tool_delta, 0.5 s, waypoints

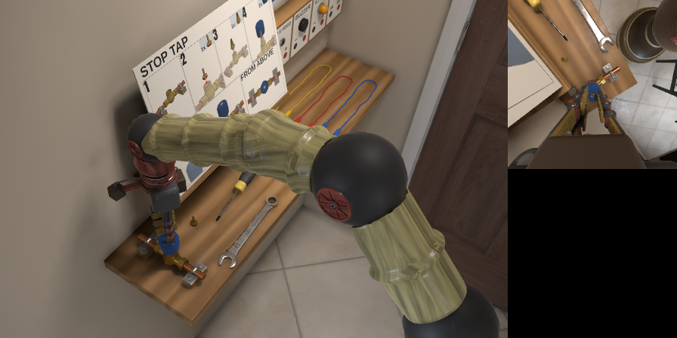R -154 919 657, 0 100 1, 40 1 -92, 17. Camera 1040, 2 74 67, 100 -3 0

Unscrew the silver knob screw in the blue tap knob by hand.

R499499501500499599491
